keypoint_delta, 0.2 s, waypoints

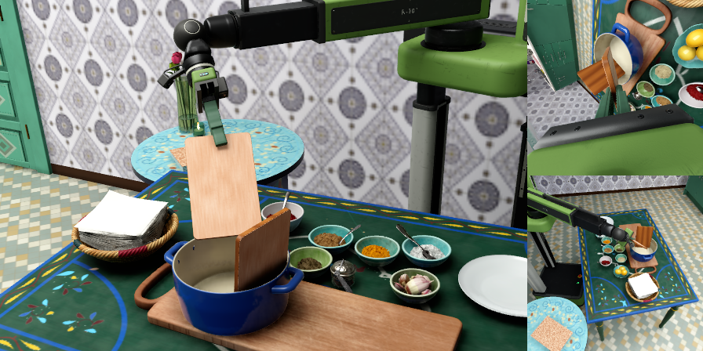R -115 502 1224, 24 71 -66, -10 69 72, 9. Camera 800, -2 43 90, 100 5 0

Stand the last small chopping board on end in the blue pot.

R501501498498507507500495494
